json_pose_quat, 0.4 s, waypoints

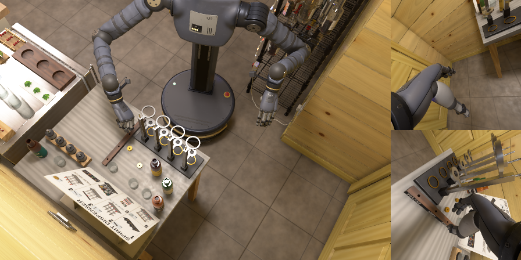R 589 -265 105, 39 -20 -90, 41 91 -3, 33, tips 15 23 124, 23 71 126, 6 71 125, -10 40 66, -21 39 60. L 393 347 145, 0 0 -100, -100 0 0, 96, tips 15 12 123, 21 -106 124, 4 -106 125, -13 -107 122, -28 -104 102. Base. Camera 1155 137 1463, -42 -5 -91, -21 98 4
{"right": {"position": [0.589, -0.265, 0.105], "rotation": [0.216, 0.200, 0.954, -0.061], "gripper": 0.033, "thumb": [0.015, 0.023, 0.124], "index": [0.023, 0.071, 0.126], "middle": [0.006, 0.071, 0.125], "ring": [-0.010, 0.040, 0.066], "little": [-0.021, 0.039, 0.060]}, "left": {"position": [0.393, 0.347, 0.145], "rotation": [0.001, -0.707, 0.707, 0.000], "gripper": 0.096, "thumb": [0.015, 0.012, 0.123], "index": [0.021, -0.106, 0.124], "middle": [0.004, -0.106, 0.125], "ring": [-0.013, -0.107, 0.122], "little": [-0.028, -0.104, 0.102]}, "base": [0.000, 0.000, 0.000]}

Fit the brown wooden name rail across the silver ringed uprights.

{"right": {"position": [0.616, -0.259, 0.083], "rotation": [0.001, 0.198, 0.980, -0.002]}, "left": {"position": [0.394, 0.347, 0.145]}, "base": [0.000, 0.000, 0.001]}
